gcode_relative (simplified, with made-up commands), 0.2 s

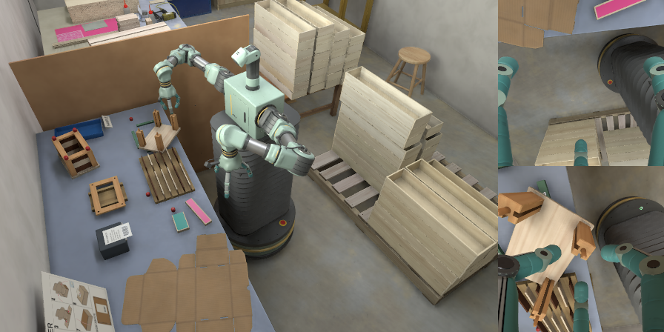R 293 -407 172, -1 4 -100, -62 78 4, 52, tips 0 -34 146, 29 17 147, -29 17 146. L 381 353 320, 0 0 -100, 24 -97 0, 142, tips 0 82 147, 71 -41 147, -71 -41 147. Base. Camera 911 1228 1444, -40 -57 -72, -82 58 0

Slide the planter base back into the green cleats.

T1 G91 G1 X-0.5 Y-0.1 Z-9.0 A0.0 B0.0 C-0.4 S52.0
T2 G91 G1 X0.6 Y-0.1 Z-0.2
